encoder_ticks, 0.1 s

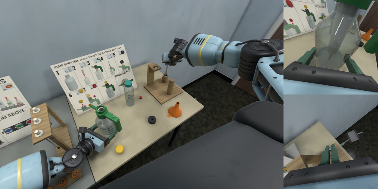R joints 107 46 -109 62 -113 41 51, 709 -469 934, 61 -20 -77, -31 -95 0, 6. L joints 80 31 -112 96 -47 -27 -62, 494 4 804, 59 -72 -36, -77 -63 1, 91. Torso joints 466. Base. Head -24 47. Camera 147 -32 1383, 62 -28 -74, -41 -91 0
3267,2574,804,2754,762,2514,2631,6,2964,2400,768,3139,1512,1736,1339,91,466,0,0,2048,1773,2588

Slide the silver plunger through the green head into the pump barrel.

3267,2574,804,2753,762,2514,2630,0,2964,2400,768,3139,1513,1736,1338,84,466,0,0,2048,1774,2588
